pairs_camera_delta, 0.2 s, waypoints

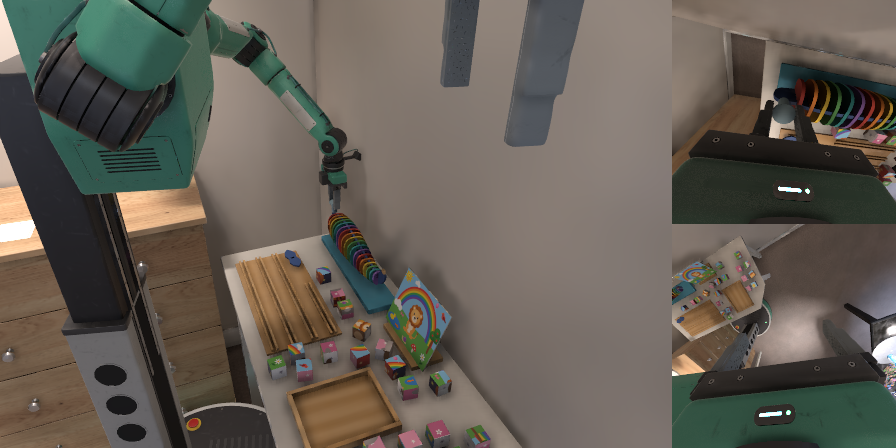R 97 -85 309, 2 86 52, 11 51 -85, 110. L -5 -69 1553, 2 86 52, 35 48 -80, 30. Base. Camera 889, -2 -86 -52

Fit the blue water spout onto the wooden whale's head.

R: position x=+0 y=+0 z=+0 rotation rx=+0.0 ry=+0.0 rz=+0.0 | L: position x=+0 y=+6 z=+4 rotation rx=+0.0 ry=-0.2 rz=+0.2 grip=-30 | base forward=+0 left=+0 turn_left=+0.0
